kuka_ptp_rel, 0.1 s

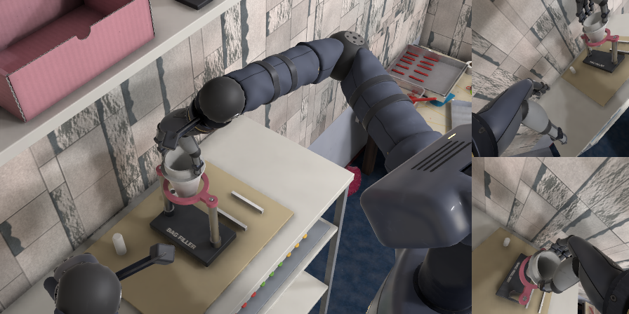R joints 100 51 -81 116 67 -97 79, 530 -218 247, -1 1 -100, 94 -33 -1, 65, tips 15 7 125, 21 87 126, 4 87 125, -13 82 122, -28 84 109. L joints 97 47 -73 113 83 -77 33, 507 111 271, 0 0 -100, -82 58 0, 96, tips 15 12 123, 21 -106 124, 4 -106 125, -13 -107 122, -28 -104 102. Torso joints 690. Camera 139 416 1032, 27 -63 -73, -93 -37 -3

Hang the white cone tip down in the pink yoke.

R: PTP_REL {A1 -0.31, A2 0.29, A3 -1.59, A4 0.46, A5 -0.90, A6 1.33, A7 0.82}
R: GRIP(50.5)
